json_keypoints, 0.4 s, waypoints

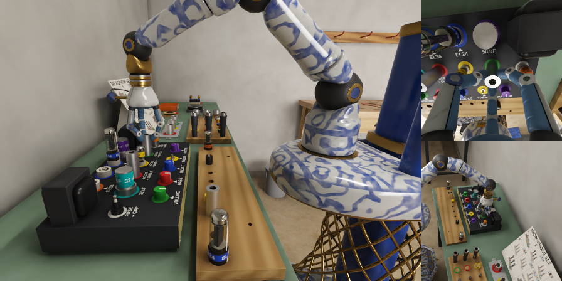R 601 -52 120, 0 0 -100, -58 -81 0, 20, tips 0 -16 144, 16 9 145, -17 10 145. Base. Camera 435 577 318, -5 -95 -32, -100 5 1
{"arm": {"points": [601.0, -52.1, 240.4, 612.9, -35.2, 120.5, 589.5, -68.0, 120.3], "thumb": [0.0, -16.2, 144.4], "index": [16.2, 9.1, 145.4], "middle": [-16.7, 10.4, 145.0]}, "base": [0.0, 0.0, 0.000]}

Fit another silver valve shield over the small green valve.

{"arm": {"points": [600.4, -53.1, 226.3, 616.9, -29.6, 106.4, 584.2, -75.4, 106.2], "thumb": [0.0, 17.8, 119.4], "index": [-27.6, -15.1, 101.4], "middle": [26.2, -13.9, 102.5]}, "base": [0.1, -0.1, 0.000]}
